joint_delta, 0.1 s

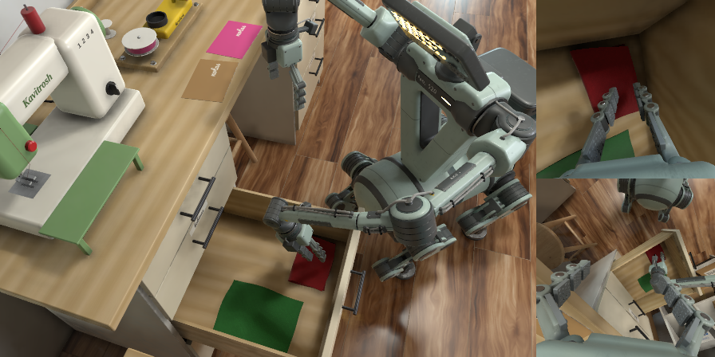R joints 134 30 -99 84 -53 107 -123, 495 -115 850, 0 0 -100, 0 100 0, 116. L joints 93 16 -117 71 110 -89 96, 544 113 425, -34 22 -91, -64 66 40, 30. Torso joints 12. Camera 843 605 1577, -21 -56 -80, -89 45 -8

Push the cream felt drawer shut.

R499500500500500500500500 L547585516614472564526470
